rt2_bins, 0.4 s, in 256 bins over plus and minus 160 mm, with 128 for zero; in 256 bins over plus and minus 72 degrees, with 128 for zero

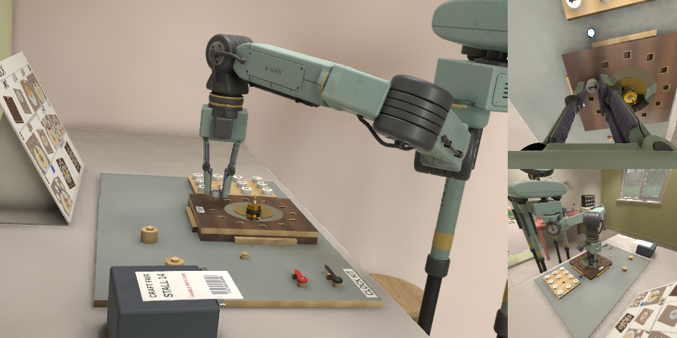R 678 -19 73, 0 0 -100, -98 19 0, 21. Base. Camera 890 1080 383, -24 -94 -24, -97 22 11

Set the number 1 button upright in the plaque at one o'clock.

0 128 128 122 128 128 128 255 128 128 128
